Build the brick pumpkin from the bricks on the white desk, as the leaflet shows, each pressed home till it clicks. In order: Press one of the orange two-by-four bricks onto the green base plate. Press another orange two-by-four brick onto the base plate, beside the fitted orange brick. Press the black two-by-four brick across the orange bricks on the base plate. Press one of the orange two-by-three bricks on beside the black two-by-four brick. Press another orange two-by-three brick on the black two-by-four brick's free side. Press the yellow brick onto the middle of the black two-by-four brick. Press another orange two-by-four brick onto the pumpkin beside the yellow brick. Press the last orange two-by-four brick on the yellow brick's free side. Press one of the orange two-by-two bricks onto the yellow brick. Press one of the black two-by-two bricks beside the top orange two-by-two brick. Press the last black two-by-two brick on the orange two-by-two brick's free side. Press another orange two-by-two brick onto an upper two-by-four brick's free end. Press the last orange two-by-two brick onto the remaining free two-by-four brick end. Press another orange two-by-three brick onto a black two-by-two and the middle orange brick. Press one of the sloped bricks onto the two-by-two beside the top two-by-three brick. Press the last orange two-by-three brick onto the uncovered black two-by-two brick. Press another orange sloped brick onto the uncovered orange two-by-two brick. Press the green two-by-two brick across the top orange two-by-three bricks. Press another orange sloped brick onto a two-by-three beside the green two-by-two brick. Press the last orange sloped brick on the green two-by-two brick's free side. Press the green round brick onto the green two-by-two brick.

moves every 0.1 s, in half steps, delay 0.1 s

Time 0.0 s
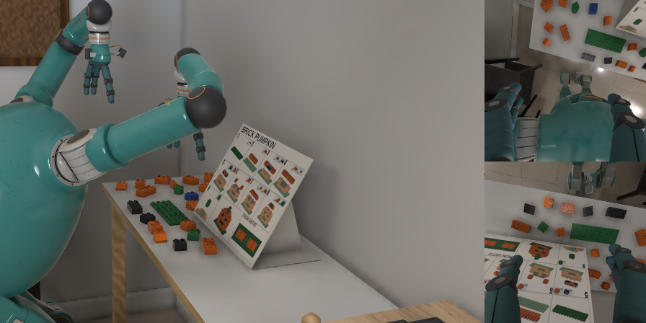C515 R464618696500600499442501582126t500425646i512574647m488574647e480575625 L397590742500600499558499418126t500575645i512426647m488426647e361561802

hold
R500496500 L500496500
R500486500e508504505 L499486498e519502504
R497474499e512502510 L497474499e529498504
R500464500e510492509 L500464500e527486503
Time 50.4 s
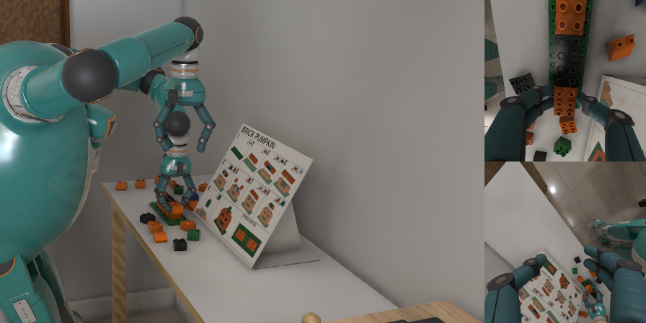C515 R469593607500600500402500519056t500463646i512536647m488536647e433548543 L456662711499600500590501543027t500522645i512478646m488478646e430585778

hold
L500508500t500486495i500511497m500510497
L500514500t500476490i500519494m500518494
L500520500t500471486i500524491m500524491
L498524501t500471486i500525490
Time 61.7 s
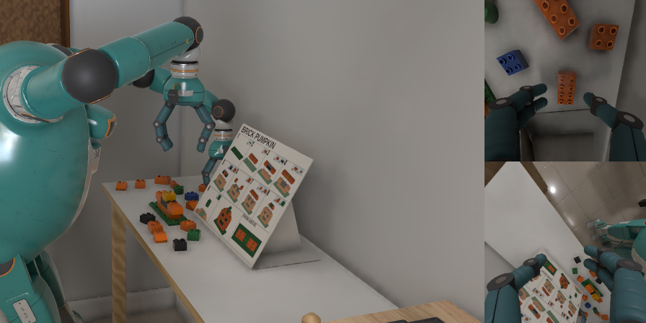C515 R469593607500600500402500519056t500463646i512536647m488536647e433548543 L489660753503599490597500525055t500537645i512465646m488465646e421581788

L503532501t500488500i500512500m500511500
L503536501t500488500i500512500m500511500
L502528499t500488500i500512500m500511500
L500516500502500499500t500489500i500511500m500511500
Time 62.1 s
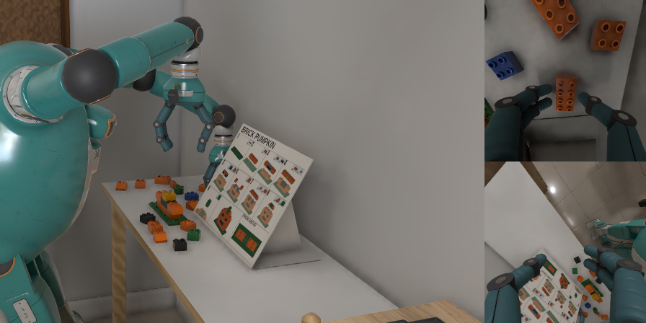C515 R469593607500600500402500519056t500463646i512536647m488536647e433548543 L489666753503599489597500525035t500527646i512474646m488474646e422584786

L500506500t500499499i500499500m500499500
Lt500497498i500502499m500501499
L500502500t500493497i500504498m500503498
L498494501t500492497i500506498m500505498
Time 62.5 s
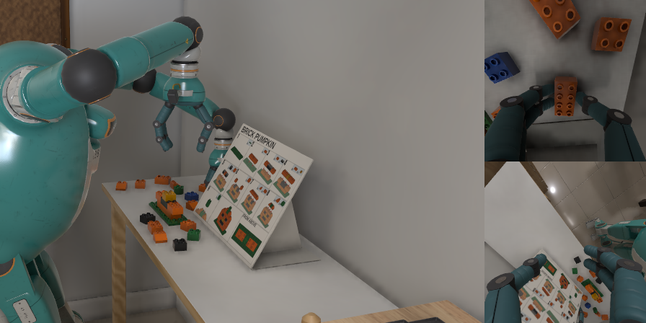C515 R469593607500600500402500519056t500463646i512536647m488536647e433548543 L489667753503599490597499525029t500523646i512477647m488477646e422585786

L494486500t500491497i500507498m500506498
L478476500500498500500t500492498m500506499
L459468499
L438460489498496501500
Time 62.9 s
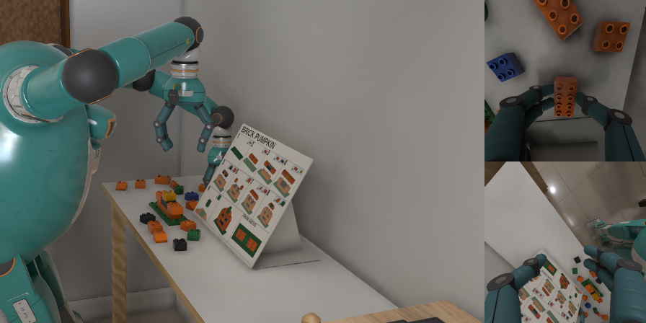C515 R469593607500600500402500519056t500463646i512536647m488536647e433548543 L487665754503599490597499525027t500522645i512477646m488477646e421583788

L422456476498492501500
L422456457500492500500
L431458437501492502500
L446464416499490503500
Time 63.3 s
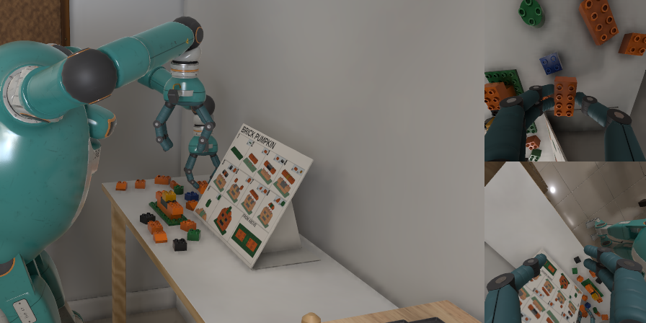C515 R469593607500600500402500519056t500463646i512536647m488536647e433548543 L472656748504599490596499529027t500522645i512477646m488477646e411576795

L458470402498490501500e530490482
L467478397500490500500
L468486399501490502500
L470496415499492503500
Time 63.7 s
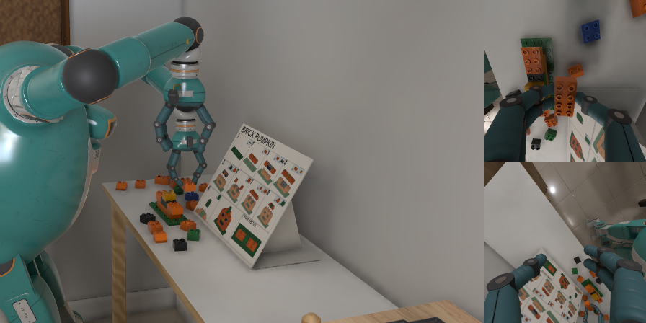C515 R469593607500600500402500519056t500463646i512536647m488536647e433548543 L462649728505599491593499536027t500522645i512477646m488477646e416574792

L472500438498492501500
L479504461
L486504480
hold
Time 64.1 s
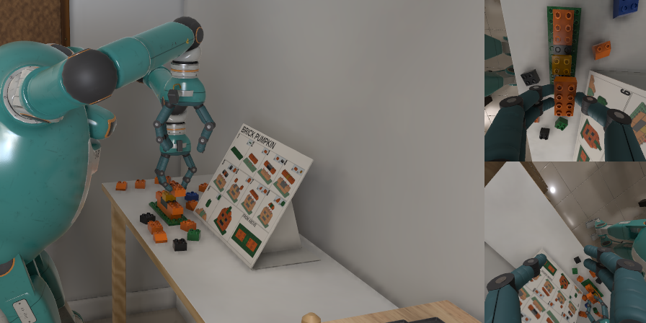C515 R469593607500600500402500519056t500463646i512536647m488536647e433548543 L456649714505599491591500541027t500522645i512477646m488477646e424577786

L499502498
hold
hold
L498508501498498501500t500494499i500505499m500505499
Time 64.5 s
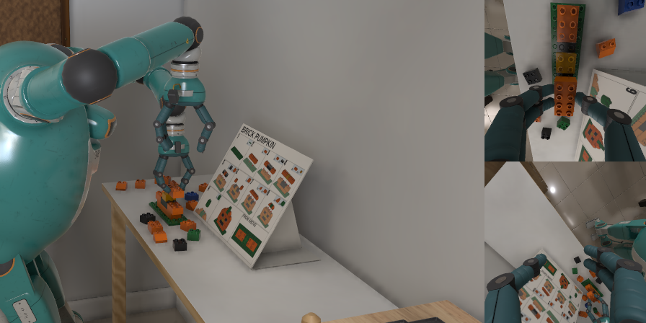C515 R469593607500600500402500519056t500463646i512536647m488536647e433548543 L456649713504599491591500541027t500522645i512477646m488477646e424577786

L498518501t500498500i500502500m500502500
L499524503499498503500t500499500i500501500m500501500
L499524503i500501500m500501500
L498520501500500500500
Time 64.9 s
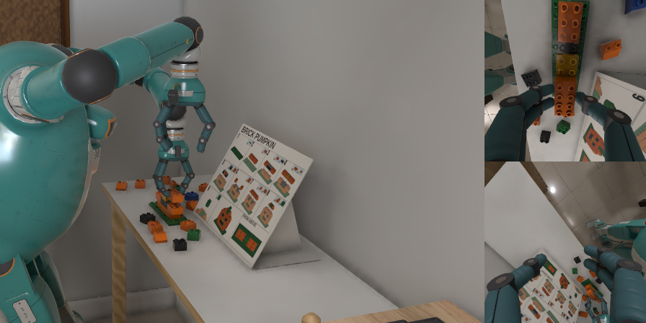C515 R469593607500600500402500519056t500463646i512536647m488536647e433548543 L455653713503599490590501543029t500523646i512477647m488477647e424579786

L500514500
L501510502
L501508502t500498499
hold
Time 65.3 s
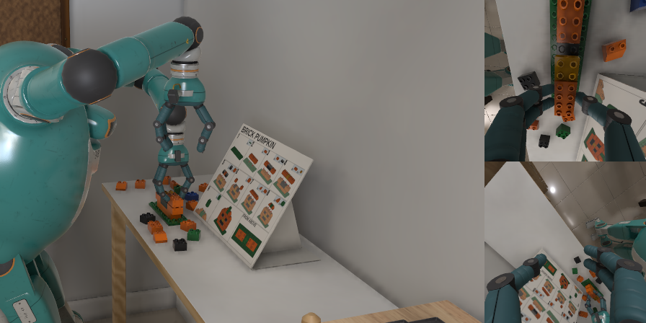C515 R469593607500600500402500519056t500463646i512536647m488536647e433548543 L455656713504599490591501542029t500523646i512477647m488477647e423582786

Lt500498499i500502499m500502499
Lt500497499
hold
Lt500502499i500498499m500498499
L500500500
L500494500503500501500t500503500i500497500m500497500
L504478494509500507500i500499500
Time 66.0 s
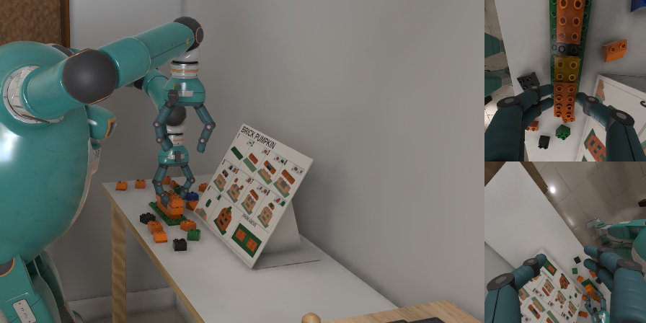C515 R469593607500600500402500519056t500463646i512536647m488536647e433548543 L455656713503599490590501543032t500524645i512475646m488475646e423582786

L506466489518500513500t500502501i500499501m500499501
L505474490514502509500e531478469
Le512486487
Lt500501500
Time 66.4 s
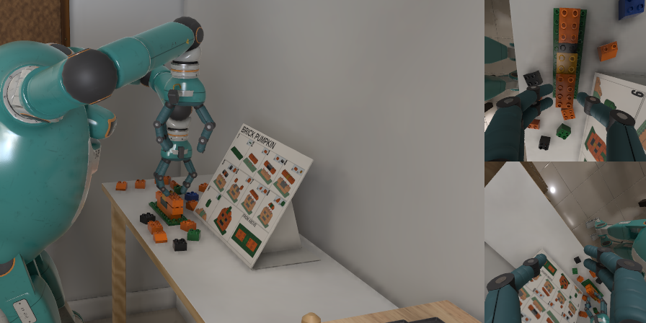C515 R469593607500600500402500519056t500463646i512536647m488536647e433548543 L456651712497600499591503542035t500526645i512474647m488474647e429578780

hold
Lt500496500i500504500m500504500
L502500499t500495500i500505500m500505500
L500502500t500495500i500505500m500505500
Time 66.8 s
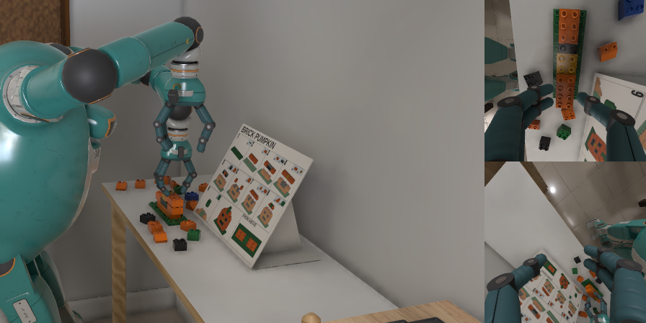C515 R469593607500600500402500519056t500463646i512536647m488536647e433548543 L456651712497600499591503542032t500525645i512476647m488475647e429578780

L500504500t500495500i500505500m500505500
L500506500t500495500i500505500m500505500
L500514500t500497499i500502499m500502499
L500520500t500489496i500509497m500508497
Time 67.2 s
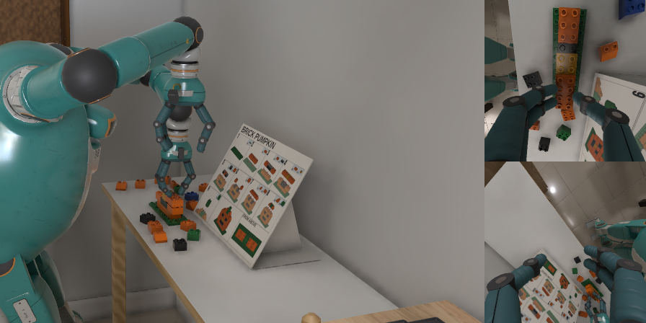C515 R469593607500600500402500519056t500463646i512536647m488536647e433548543 L456652712497600499591503542020t500519645i512481647m488481647e429578780

L500526500t500497499i500503499m500503499
L501532502499500503500t500496499i500504500m500504500
L503532503494498517500i500504500
L506528504487498528500t500497500i500505500m500504500
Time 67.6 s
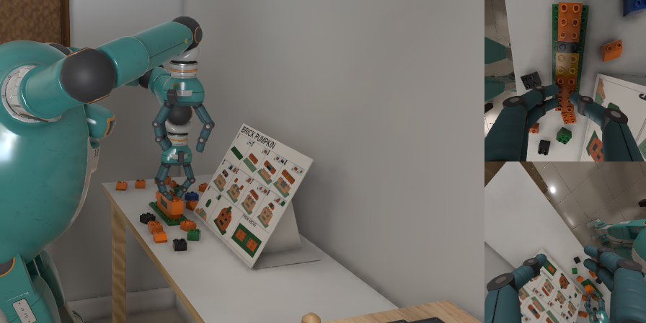C515 R468593607500600500402500519056t500463646i512536647m488536647e433548543 L456654712495600498591505542015t500515643i512482645m488482645e429580780

L501528504490500523500t500497500i500506499m500506499
hold
hold
L493512498t500499501i500509497
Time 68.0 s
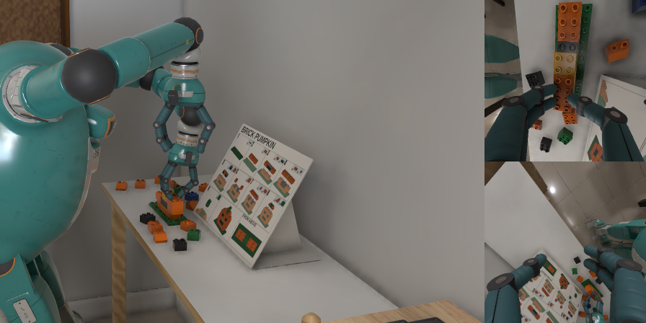C515 R468593607500600500402500519056t500463646i512536647m488536647e433548543 L457654712484598492589518541015t500512641i512480647m488479647e429581780

L494498500t500505503i500503499m500503499
L495494504t500516504i500492500m500492500
L501492513500496500500t500523503i500482501m500483500
L508488533501492497500t500523502m500483501
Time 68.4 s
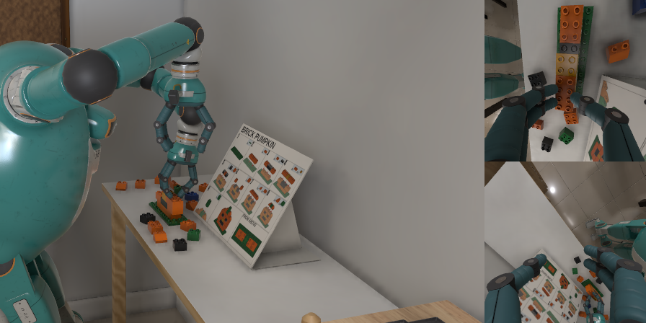C515 R469593607500600500402500519056t500463646i512536647m488536647e433548543 L457653713483598492589519542025t500521645i512478646m488478647e429581780

L516488554501488497500t500512500i500489500m500489500
L526492578502482495500
L531500597504478494500
L533508609505476492500
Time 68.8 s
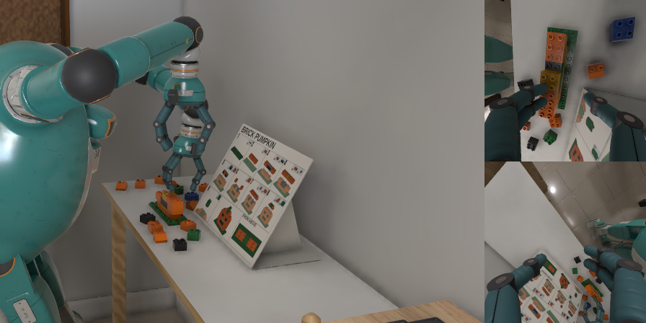C515 R469593607500600500402500519056t500463646i512536647m488536647e433548543 L461651726487599492584515552055t500537645i512465647m488464647e423578786

L535516613505474492500
L535520613506474493500
L536524610508476493500e471492520
L536524610508476493500
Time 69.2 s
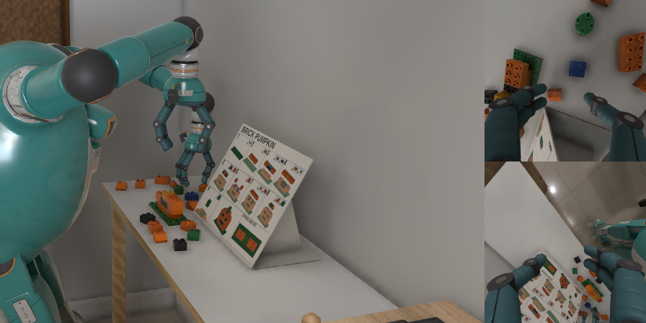C515 R469593607500600500402500519056t500463646i512536647m488536647e433548543 L469655751494600494573509567056t500537645i512464647m488464647e413576794

L534522607506476493500
L528522594507478495500
L523518577507482495500
L517512551505488496500
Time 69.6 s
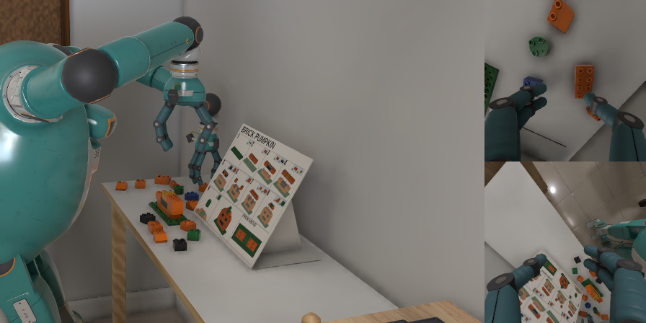C515 R469593607500600500402500519056t500463646i512536647m488536647e433548543 L475659773498600498561502579056t500537645i512464647m488464647e410576796

L510508531503492497500
L505504513
hold
L500500500
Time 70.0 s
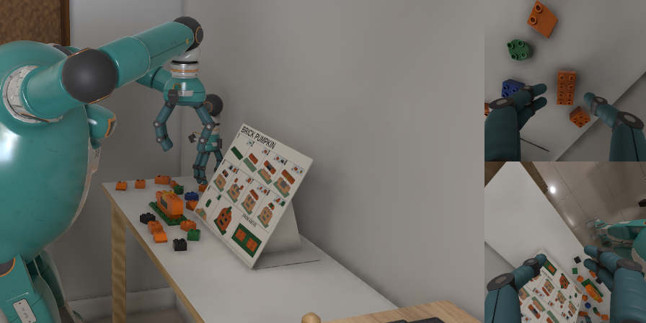C515 R469593607500600500402500519056t500463646i512536647m488536647e433548543 L477661779500600500557500582056t500537645i512464647m488464647e409577797

hold
L500504500t500496500i500504500m500504500
L500518500501502502500t500488500i500512500m500512500
L500532500t500488500i500512500m500512500
L500534500t500488500i500513500m500513500
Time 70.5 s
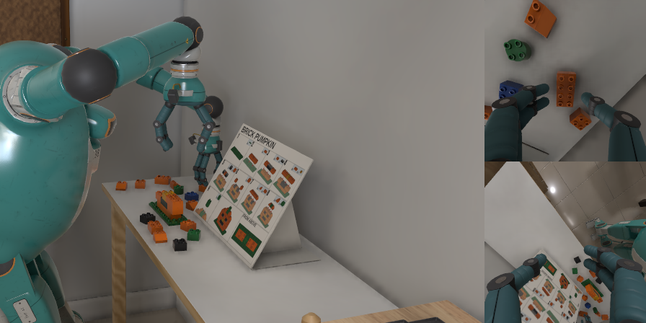C515 R469593607500600500402500519056t500463646i512536647m488536647e433548543 L477663779500600500558500582043t500530646i512470647m488470647e410578796

L499530503t500488500i500513500m500513500
L499518503t500498499i500502499m500502499
Lt500496498i500503498m500503498
L500504500t500492497i500506497m500505497
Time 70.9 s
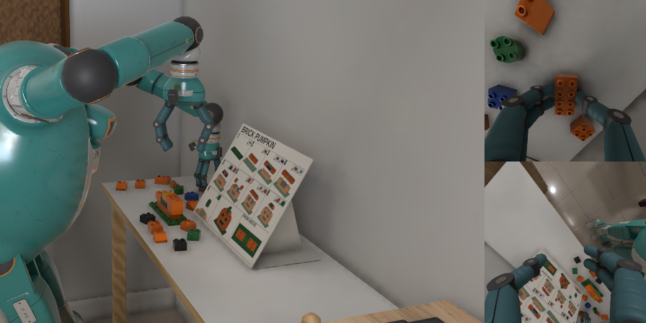C515 R469593607500600500402500519056t500463646i512536647m488536647e433548543 L477668779500600500558500582029t500524646i512478647m488478647e410581795

Lm500506498
L499494498
L496488495500502500500
L490478485500506500500
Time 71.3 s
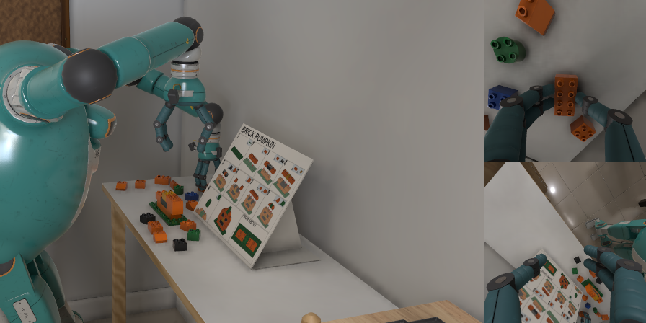C515 R469593607500600500402500519056t500463646i512536647m488536647e433548543 L477667779500600500558500581027t500523645i512478646m488478646e410581795

L480470471500510500500
L468466455500516500500
L454466436498520501500
L445468425498524501500
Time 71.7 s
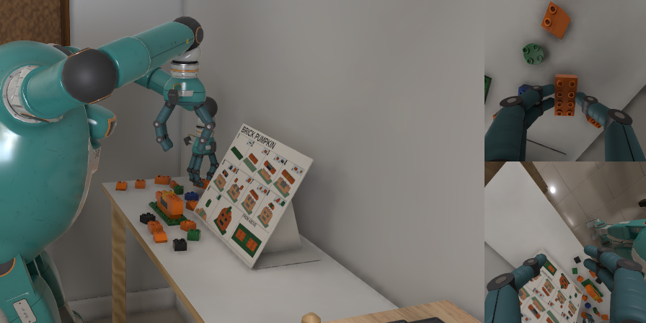C515 R469593607500600500402500519056t500463646i512536647m488536647e433548543 L472661771500600501566500575027t500523645i512478646m488478646e408577797

L443468419500526500500
L442470415500528500500e497478503
L440472416498528501500
L441474418499528503500
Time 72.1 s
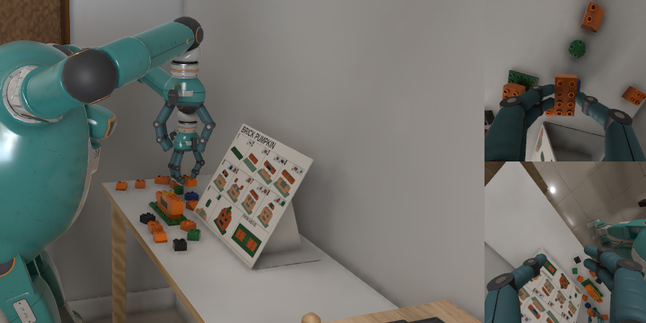C515 R469593607500600500402500519056t500463646i512536647m488536647e433548543 L459654753501600501579499561027t500523645i512478646m488478646e405572799

L444476421499526503500
L453482432498522501500
L463488448500518500500
L477496468501512502500
